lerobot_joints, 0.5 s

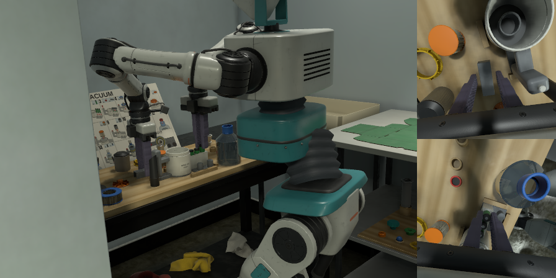R joints 104 17 -108 110 -82 73 1, 368 -29 97, 0 0 -100, -100 4 0, 17. L joints 103 28 -122 95 100 -63 -50, 475 143 39, 0 0 -100, -93 36 0, 42. Torso joints 295. Base. Camera -576 1148 512, 59 -76 -25, -80 -60 -6
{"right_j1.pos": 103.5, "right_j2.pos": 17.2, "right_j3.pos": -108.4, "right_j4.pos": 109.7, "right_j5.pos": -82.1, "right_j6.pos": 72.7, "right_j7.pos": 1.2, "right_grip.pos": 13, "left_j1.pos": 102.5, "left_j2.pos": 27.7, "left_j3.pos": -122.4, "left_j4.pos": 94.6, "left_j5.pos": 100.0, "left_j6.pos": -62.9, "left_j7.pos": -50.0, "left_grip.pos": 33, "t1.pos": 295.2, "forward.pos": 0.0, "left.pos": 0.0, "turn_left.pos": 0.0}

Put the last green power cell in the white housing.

{"right_j1.pos": 102.6, "right_j2.pos": 16.9, "right_j3.pos": -109.2, "right_j4.pos": 109.6, "right_j5.pos": -83.4, "right_j6.pos": 71.8, "right_j7.pos": 1.6, "right_grip.pos": 41, "left_j1.pos": 102.5, "left_j2.pos": 27.8, "left_j3.pos": -122.4, "left_j4.pos": 94.6, "left_j5.pos": 100.0, "left_j6.pos": -62.9, "left_j7.pos": -50.0, "left_grip.pos": 2, "t1.pos": 295.0, "forward.pos": -0.2, "left.pos": 0.0, "turn_left.pos": 0.0}
